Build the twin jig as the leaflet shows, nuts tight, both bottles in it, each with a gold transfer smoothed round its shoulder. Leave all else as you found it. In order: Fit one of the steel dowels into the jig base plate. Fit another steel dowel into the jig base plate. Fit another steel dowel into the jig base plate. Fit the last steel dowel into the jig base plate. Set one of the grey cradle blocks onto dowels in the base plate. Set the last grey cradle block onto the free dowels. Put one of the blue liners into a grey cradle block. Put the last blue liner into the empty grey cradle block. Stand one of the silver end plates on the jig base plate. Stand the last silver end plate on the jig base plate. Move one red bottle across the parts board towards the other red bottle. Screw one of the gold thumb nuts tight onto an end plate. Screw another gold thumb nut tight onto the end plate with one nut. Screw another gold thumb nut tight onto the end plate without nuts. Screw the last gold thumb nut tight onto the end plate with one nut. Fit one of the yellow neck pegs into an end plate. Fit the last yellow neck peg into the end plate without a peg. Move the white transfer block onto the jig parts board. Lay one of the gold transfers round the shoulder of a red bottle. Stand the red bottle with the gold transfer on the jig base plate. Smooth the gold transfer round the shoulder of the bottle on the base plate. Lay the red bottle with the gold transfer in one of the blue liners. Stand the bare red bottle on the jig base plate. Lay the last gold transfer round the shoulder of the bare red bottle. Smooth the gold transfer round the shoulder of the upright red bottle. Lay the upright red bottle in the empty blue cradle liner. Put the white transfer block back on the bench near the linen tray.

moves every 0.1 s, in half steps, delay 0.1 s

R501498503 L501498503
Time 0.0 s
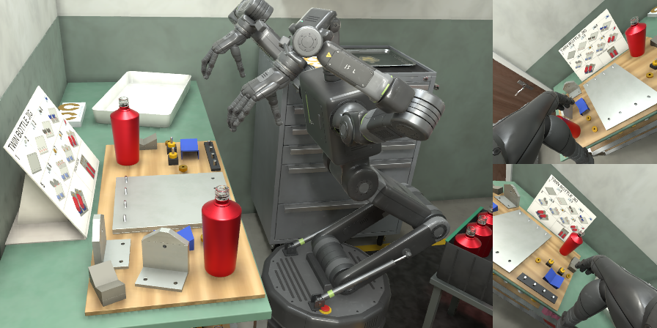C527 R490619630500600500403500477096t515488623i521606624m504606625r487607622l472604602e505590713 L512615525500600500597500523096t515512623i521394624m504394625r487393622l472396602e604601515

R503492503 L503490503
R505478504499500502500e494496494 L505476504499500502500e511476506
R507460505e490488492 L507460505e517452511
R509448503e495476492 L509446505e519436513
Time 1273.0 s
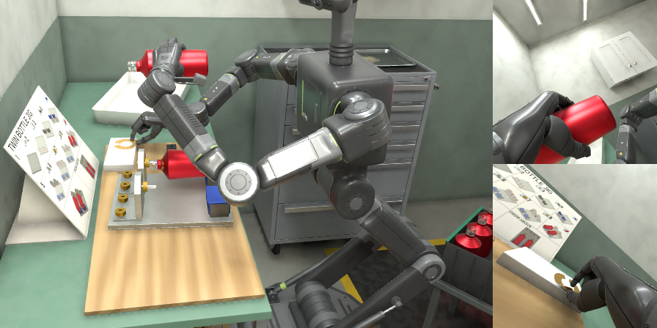C527 R418678627436576492424435490000t515536624i516558626m506544574r490540566l479539560e512629693 L462599587517547587510587451071t515498626i521411628m504412626r488411622l473401605e504642496

Rt500501500i500498500
Rt500503499i500497499m500500498r500500498l500500498
Ri500497499m500500497r500500497
Rm500500497l500500498
Rm500500498r500501498l500501498
Rt500501500m500500498
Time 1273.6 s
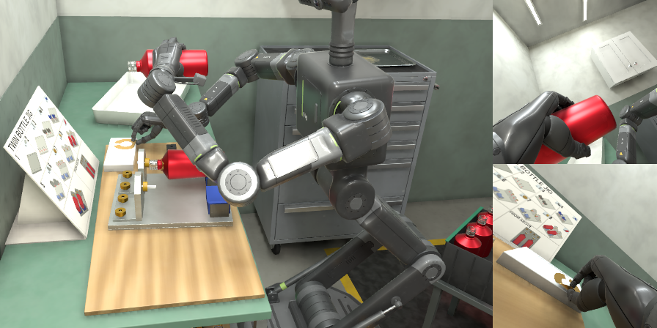C527 R418678627436576492424435490000t515538623i516554625m506544570r490541563l478540557e512629693 L462599587517547587510587451071t515498626i521411628m504412626r488411622l473401605e504642496

hold
Rr500500499
Ll500501500
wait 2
R501496498 Lr501503500l500502501
R501494498
R501490498
R501486498
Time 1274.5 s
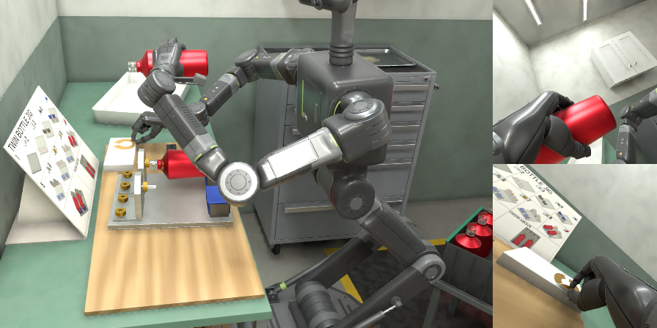C527 R418678627436576492424435490000t515538623i516554625m506544570r490541562l478540556e512629693 L461599587517547587510587451071t515498626i521411628m504412626r488411622l473402605e504642496

R499484497
R499484497
R498482499
R496482499t500500501i500501501m500500504r500499504l501499503 Lt497446489
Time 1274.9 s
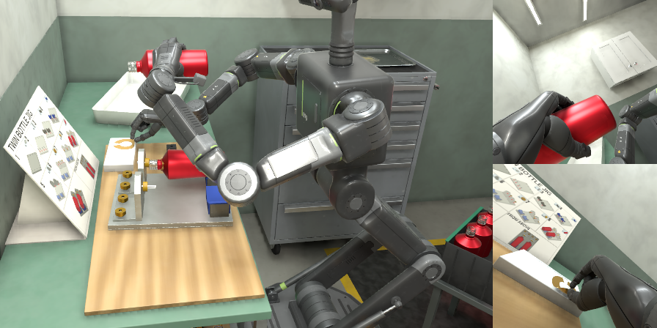C527 R417675627436576492424435490000t515539623i516554625m506544570r490541562l478540556e512628693 L462599587517547587510587451071t515498626i521411628m504412626r488411622l473402605e504642496

R496486499t500500501i500501500m500500503r500500503
R499488497t500501500i500499500m500500501r500500501l501500501
R501490498m500500501r500500501l500500501
Rt500502500i500498500m500500499r500500499l500500499
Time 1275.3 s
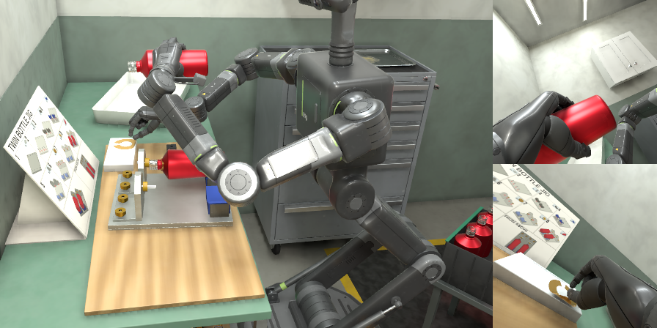C527 R416673627436576492424435490000t515539624i516555625m506544573r490540565l479539559e512627693 L461599587517547587510587451071t515498626i521411628m504412626r488411622l473402605e504642496

Rt500501500i500499500m500500501r500500501l500500501
Rt500499501i500502501m500500501
hold
Ri500501500m500500501
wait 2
Ll501500500
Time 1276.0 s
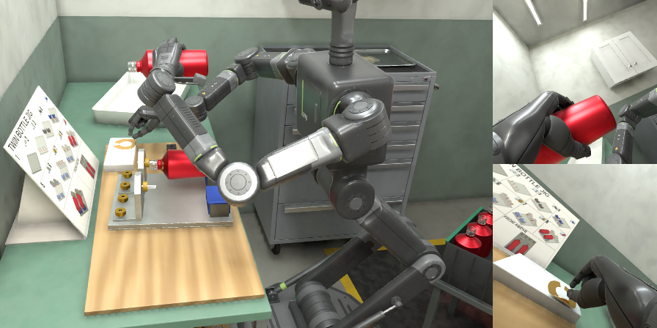C527 R416672627436576492424435490000t515539625i516555625m506544574r490540566l479539560e512627693 L462599587517547587510587451071t515498626i521411628m504412626r488411622l473401605e504642496

R503498499501500498500
hold
Lr500504500l500501500
hold
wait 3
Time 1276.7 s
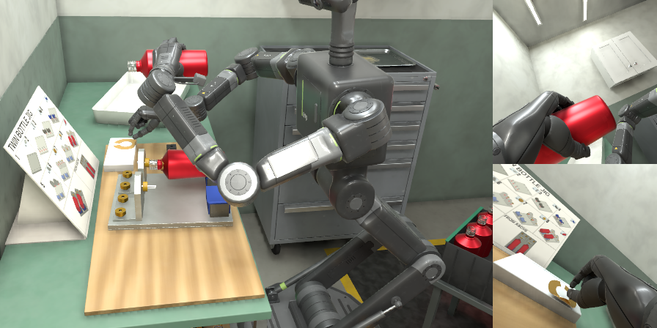C527 R416673627437577492424436490000t515539625i516555625m506544574r490540566l479539560e512627693 L462599587517547587510587451071t514498625i521411628m504412626r488411622l473401605e504642496

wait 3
Rt500495499i499505500
hold
Rt500496500
hold
Lt499446490r500503500l499501501
hold
hold
Rt500505500i500496500 Lt500446490r501504500l500499500
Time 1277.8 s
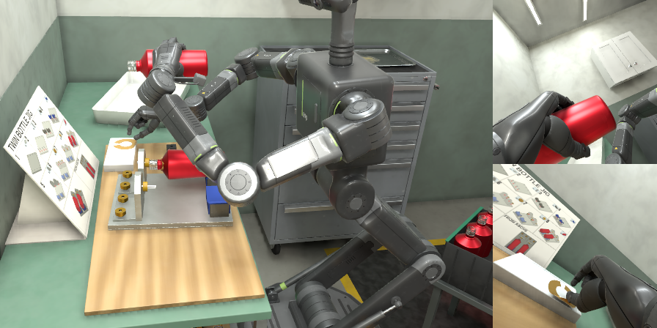C527 R416673627437577492424436490003t515534625i516560625m506544574r490540566l479539560e512627693 L462599587517547587510587451071t514498625i521411628m504412626r487411622l473401605e504642496

Rt500506499i500496499m500500499l500500499
Rt500503500i500499500m500499500l500499500
Rt500501500i500499500m499500500
Rt501505499i501496499m500500499r500500499l501500499
Rt500501500i500501500m500501500r500500501l501500500
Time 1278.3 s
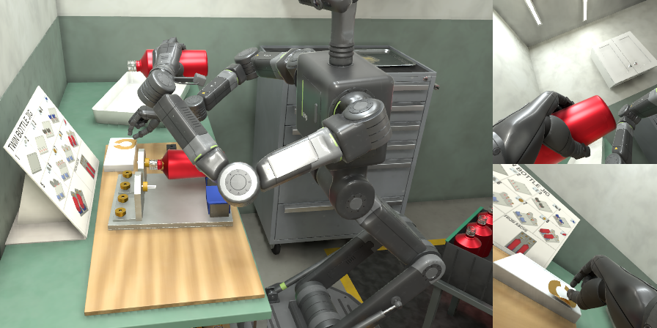C527 R416673627437577492424436490000t515539624i516556625m506543574r490540566l479539559e512627693 L462599587517547587510587451071t514498626i521411628m504412626r488411622l473400604e504642496

Rt500504499i500497499m500500499r500500499l500501499
Rt499498500i499501501m500500501r500500501l500500501
Rt500501500i500499500r500500499
Rt501505498i501496498m500500498r500500498l500500498
Rt500498500i500500501m500500501r500500501l501500500 Lr500504500l499501501
R507498498t500492501i499506501m500500501r500500501l500500501
R517498500501500503500m500500501
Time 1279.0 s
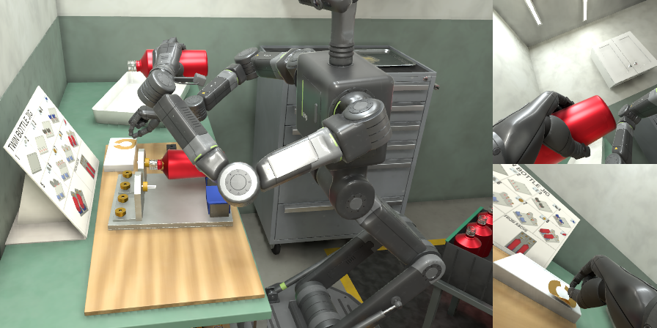C527 R416673627436577492424436490000t515540624i516555626m506544574r490540565l479539559e512627693 L462599587517547587510587451071t514498626i521411628m504412626r488411622l473400605e504642496

R523502500501500504500 Lt501447490l499499500
R522508499
R517514500499500504500
R509516499
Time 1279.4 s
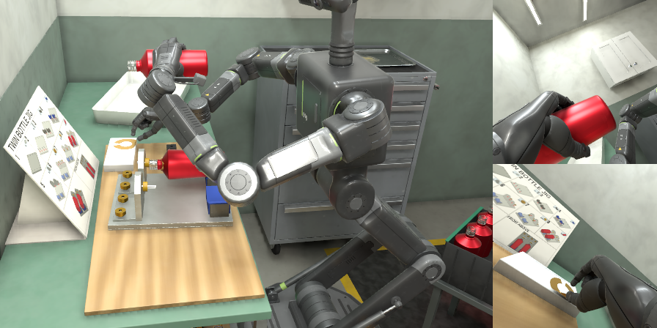C527 R420674627435575492425434490003t515534625i516560625m506544574r490540566l478539560e514628694 L462599587517547587510587451071t514498626i521411628m504412626r488411622l472399604e504642496

R503516499501500503500 Ll500501501
R496510499501500503500
R494506498
R492502497 Ll500499499
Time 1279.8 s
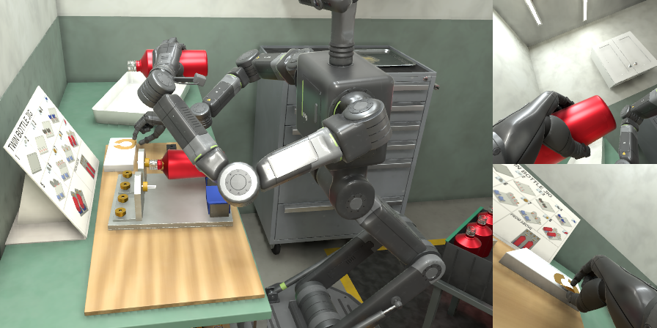C527 R420678628433574492426433490003t515534625i516560625m506544574r490540566l478539560e514630693 L461599587517547587510587451071t514498626i521411628m504412626r488411622l472400605e504642496

R494498498
R496496499
Lt501446490l500504502
Ll500509504
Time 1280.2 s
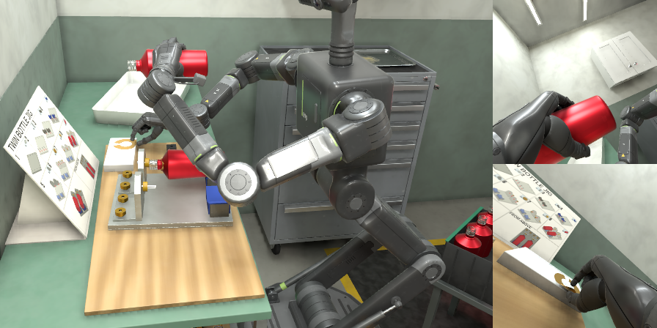C527 R418678627433574492426433490003t515534625i516560625m506544574r490540566l478539560e513630692 L462599587517547587510587451071t514498626i521411628m504412626r488411622l472399604e504642496

hold
hold
Ll500501501
hold
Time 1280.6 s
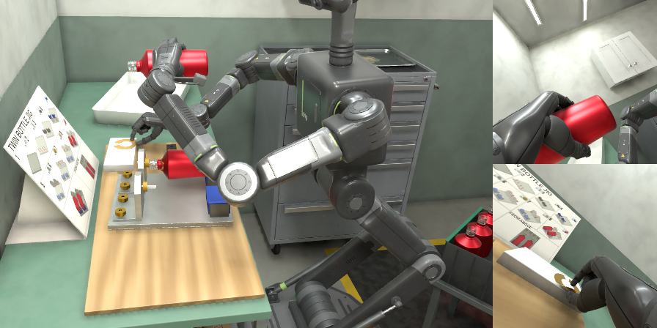C527 R418678627433574492426433490003t515534625i516560625m506544574r490540566l478539560e513630693 L462599587517547587510587451071t515498626i521411628m504412626r488411622l472406607e504642496

hold
Rt500503500i500497500 Lr500503500l501501500
Rt500506499i501496499m500500499r500500499l501500499
Rt500503500i500498500m500499500r500500501l501500500 Lr500502500l502503501
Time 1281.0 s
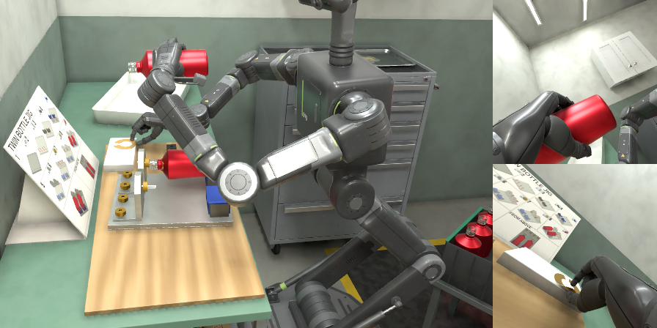C527 R418678627433574492426433490001t515535625i516558626m506544574r490540566l478539560e513630693 L462599587517547587510587451071t517498626i521411628m504413626r487412622l472403606e504642496

Rt500502499i500499499m500499500r499500500
Rt500503499i500497499m500500498r500500498l500500498
Rt500504499m500500497r500500497 Lt497446489r500501500
Rm500500497r500500497l500500497
Rm500500497r500500497
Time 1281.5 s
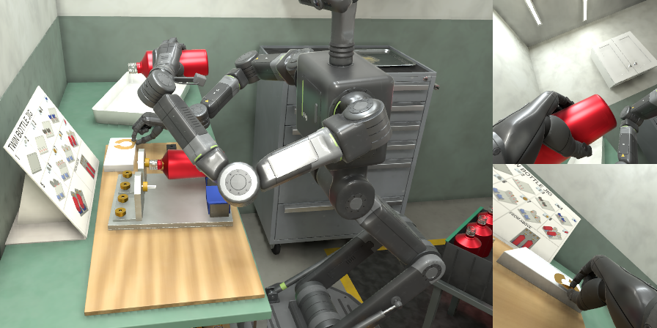C527 R418678627433574492426433490000t515540624i516554624m506543572r490540564l479539558e513630693 L462599587517547587510587451071t517498626i521411628m504413626r487412622l473404606e504642496

Rm500500497r500501498l500501498 Lt496446489r501502500
Rr500501498
Ri500499500
hold
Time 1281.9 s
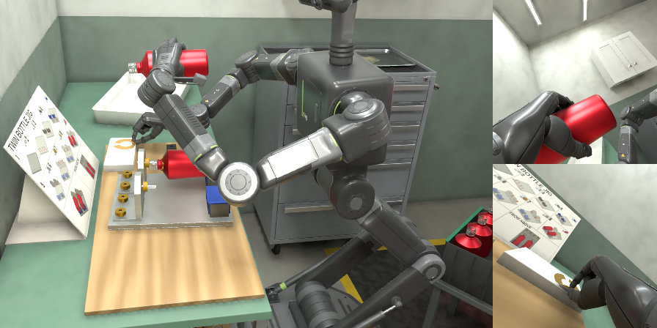C527 R418678627433574492426433490000t515540624i516554624m506543569r490541561l478540555e513630693 L462599587517547587510587451071t517498626i521411628m504413626r488412622l473404607e504642496

Lt495446489
R501496498501500498500
R499492497500500494500
R497488497
R497486497501500498500
R496486499i500499500 Lt494446489r500503500
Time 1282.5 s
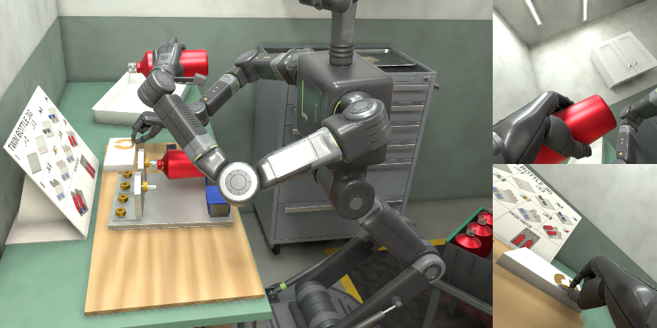C527 R417677627436576492424435490000t515540624i516554624m506543569r490541561l478540555e512629693 L461599587517547587510587451071t516498626i521411628m504413626r488412622l473404606e504642496

R496488499
R496486499
R499486497t500502499i500498499
R499484497
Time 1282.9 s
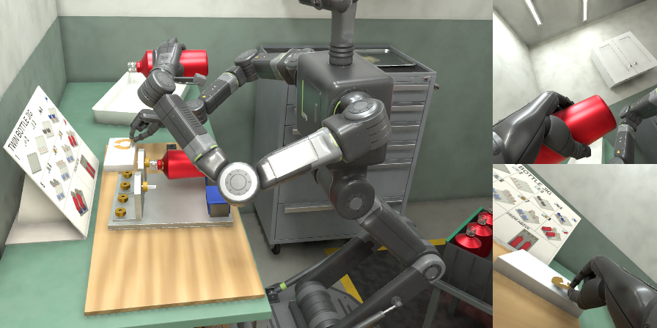C527 R416675627436576492424435490000t515540624i516554625m506543569r490541561l478540555e512629692 L462599587517547587510587451071t515498625i521411628m504413626r488412622l473403606e504642496

R496484499
R496486499 Ll502502501
R499488497i500499500
R501490498
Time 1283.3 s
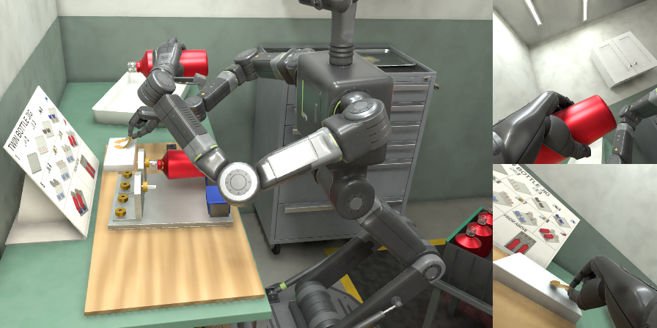C527 R415673627436576492424435490000t515540623i517553624m506543569r490541561l478540555e512628692 L462599587517547587510587451071t514498625i521411628m504413626r488412622l473403606e504642496

Lr500505500l500501500
R501496498
Ll500499500
Lt499446490i500519501r500507500l500504502
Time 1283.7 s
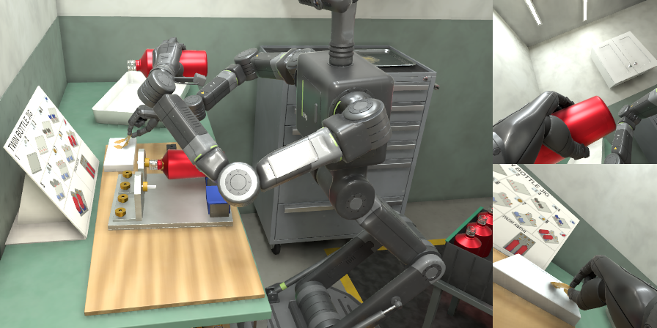C527 R415672627436576492424435490000t515540623i516554625m506543569r490541561l478540555e512628692 L462599587517547587510587451071t511498625i521411628m504412626r488411622l474402605e504642496

hold
Lt501446490l499499500
Rt500501500 Lr501505500l499499500
R503496499501500498500
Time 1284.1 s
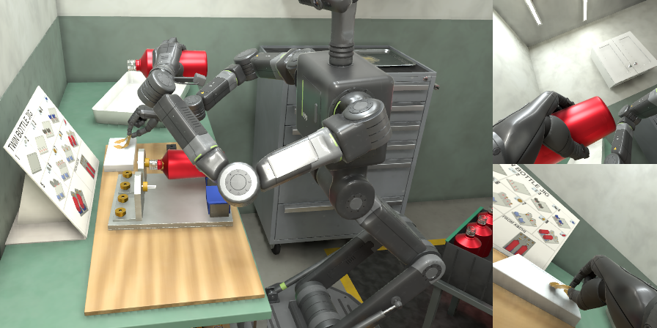C527 R415672627436576492424435490000t515540623i516554625m506543569r490541561l478540555e512628692 L462599587517547587510587451072t512498625i521410628m504412626r488411622l473400605e504642496

R498492499500500494500i500499500
R494486498502500488500 Lt502446490r500506500l499503501
R492482497502500482500r500500501
R491480497503500475500m500500501
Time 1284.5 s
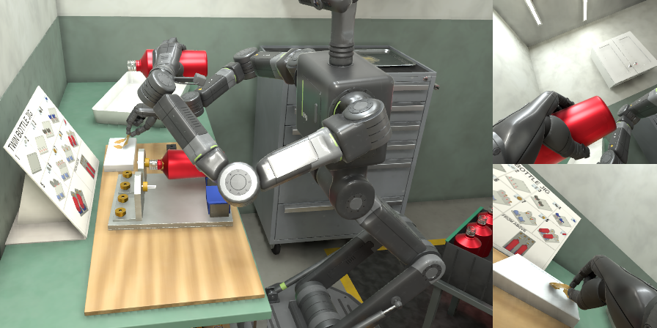C527 R414670627443582493419442490000t515540624i516554625m506543569r490541561l478540555e510626692 L462599587517547587510587451072t514499625i521410628m504413626r488412622l473402605e504642496

R491480497504500472500 Lt500445490i500520500r500502500l500503502
R489480496504500472500
R486480497504500472500
R486482497504500472500l501500501e470472483 Lr500505500l499499500
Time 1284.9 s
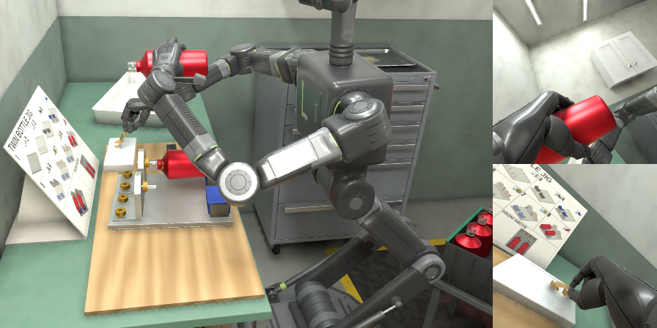C527 R411667627460592495409460488000t515540624i516554625m506543569r490541562l478540555e506621690 L462599587517547587510587451071t515498625i521411628m504413626r488412622l473404606e504642496

R487482495504500472500
R487484495503500474500
R487486495503500474500 Lr500504500l500502501
R486486497503500475500
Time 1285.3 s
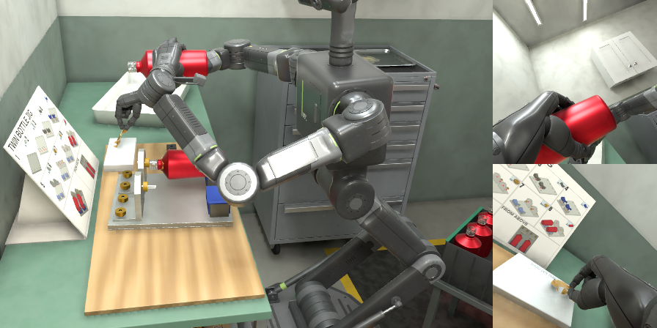C527 R409665626480598498403480487000t515540623i516554625m506543570r490541562l479540556e499616685 L462599587517547587510587451071t515499625i521411628m504413626r487412623l472402606e504642496

R489488496503500480500
R492490497503500486500
R499494497501500492500
hold
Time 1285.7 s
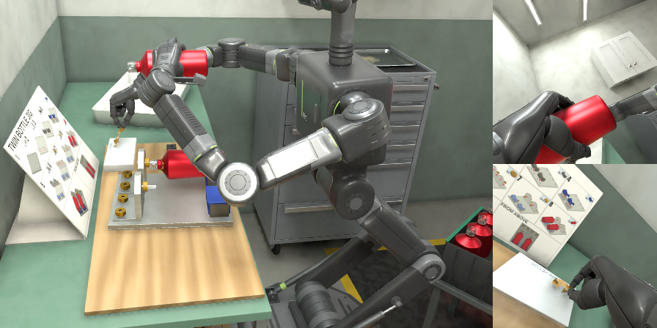C527 R407664626491600499401491487000t515540623i516554625m506543570r490541562l479540556e495615682 L461599587517547587510587451071t515499625i521411628m504413626r487412623l472402606e504642496

hold
hold
hold
R496494499502500494500
R491492497503500486500
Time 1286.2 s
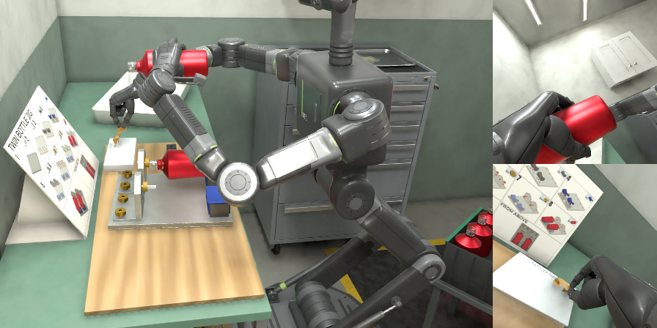C527 R407664626492600499401492487000t515540623i516554625m506543570r490541562l479540556e495614681 L462599587517547587510587451071t515499625i521411628m504413626r487412623l472402606e504642496

R489490496502500488500
R491490497501500492500
R492488497
R492488497
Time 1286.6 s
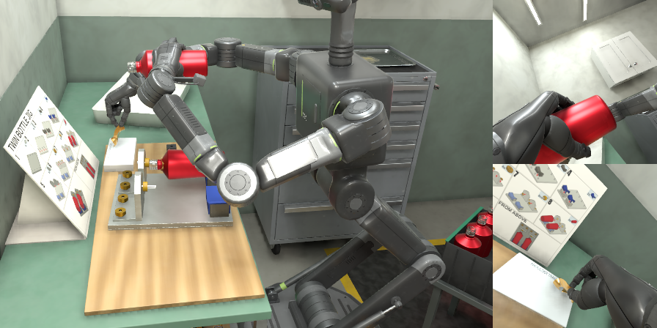C527 R404662626500600500401500487000t515540623i516554625m506543570r490541562l479540556e491613677 L461599587517547587510587451071t515499625i521411628m504413626r487412623l472402606e504642496

R494492498
R494492498
R494492498
R494490498
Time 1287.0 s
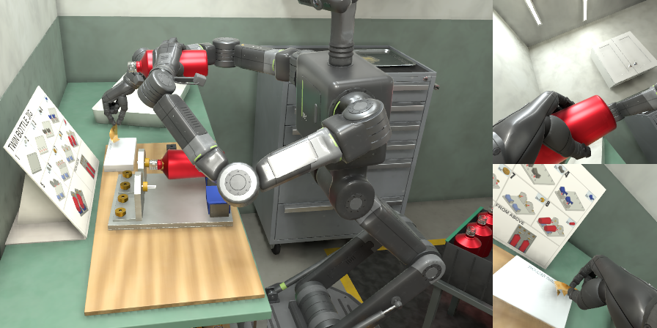C527 R402661625500600500401500487000t515540623i516554625m506543570r490541562l479540556e490613676 L462599587517547587510587451071t515499625i521411628m504413626r487412623l472402606e504642496

R494490498
R495490496
R497492497
R499490497
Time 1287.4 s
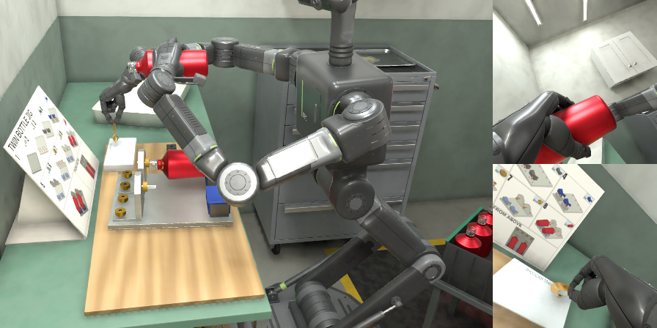C527 R401660625500600500401500487000t515540623i516554625m506543570r490541562l479540556e489613675 L462599587517547587510587451071t515499625i521411628m504413626r487412623l472402606e504642496

R499490497
R499488497
R501488498
R503488499
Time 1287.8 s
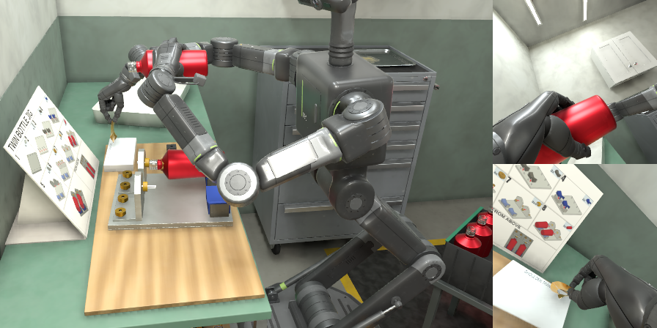C527 R400658625500600500401500487000t515540623i516554625m506543570r490541562l479540556e489612674 L462599587517547587510587451071t515499625i521411628m504413626r487412623l472402606e504642496

R503488499
R504486499
R504486499
R503490499 Lt499445489r501504500l501502501
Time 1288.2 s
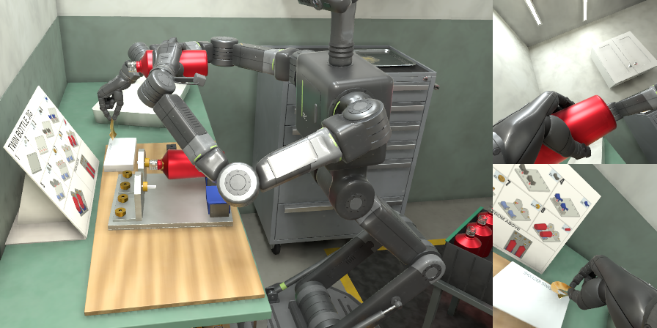C527 R400656625500600500401500487000t515540623i516554625m506543570r490541562l479540556e489612675 L462599587517547587510587451071t515499625i521411628m504413626r487412623l472402606e504642496

R503494499
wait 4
Rm500500501
Rt501500500i500500499r500500501
hold
hold
